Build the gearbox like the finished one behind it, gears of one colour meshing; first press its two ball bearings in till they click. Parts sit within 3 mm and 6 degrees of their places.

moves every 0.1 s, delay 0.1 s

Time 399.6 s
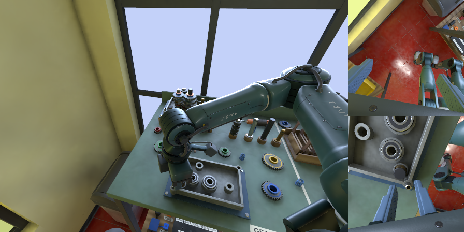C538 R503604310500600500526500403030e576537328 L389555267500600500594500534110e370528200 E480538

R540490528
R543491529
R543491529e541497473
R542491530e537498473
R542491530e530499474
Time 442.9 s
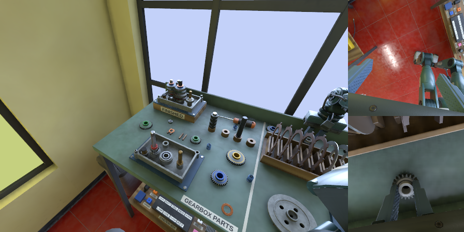C538 R649620362500600500415500553024e618546296 L389557267500600500594500534110e370529200 E480538

R500475499
R496459498
R490449496
R483447494
R478450492
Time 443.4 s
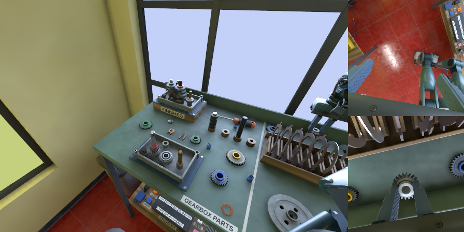C538 R646602361500600500415500553024e621542291 L389557267500600500594500534110e369529200 E480538

R474452492499501500500
R470456491
R462467488
R454478485500501500500
R449488484
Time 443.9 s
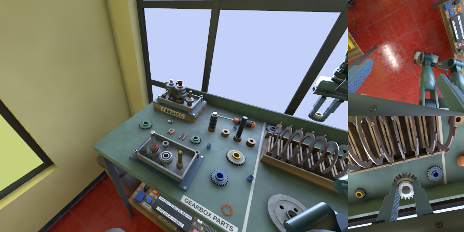C538 R629580356500600500416500554024e625539283 L389557267500600500594500534110e369529200 E480538

R447496484499501501500
R445500484499501501500e502503496
R446501484499502501500e501503499
R446501484e500501503
R445501484500501501500e499499507
